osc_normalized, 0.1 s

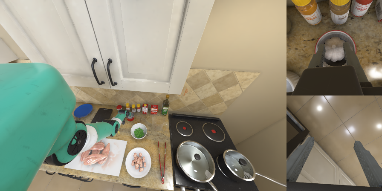R 372 -268 931, 0 0 -100, -80 -60 0, 80. L 107 691 976, 14 54 -83, 97 -24 0, 36. Base. Head 86 43. Camera 206 83 1810, 5 73 -68, 100 -7 0

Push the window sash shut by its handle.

[0.000, 0.000, 0.000, 0.000, 0.000, 0.000, -1.00, 0.000, -0.006, 0.012, 0.000, 0.000, 0.000, 0.11, 0.000, 0.000, 0.000, 0.000, 0.000]
